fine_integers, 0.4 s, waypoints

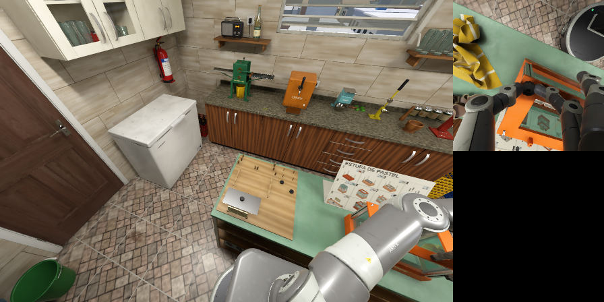R 397 -635 237, -1 2 -100, -30 95 2, 18, tips 0 -22 175, 30 95 176, 0 20 177, -30 94 176. Base. Camera 16 184 935, 66 24 -72, 34 -94 0
39665,-63471,23680,4738,-30995,-345,1800,0,-2165,17497,3034,9521,17598,0,1965,17748,-3034,9392,17603,0,0,0

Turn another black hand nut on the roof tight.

39548,-63432,23656,532,-31359,-351,165,0,288,16390,3034,9605,17589,0,-1727,15885,-3034,9399,17596,-7,0,-6
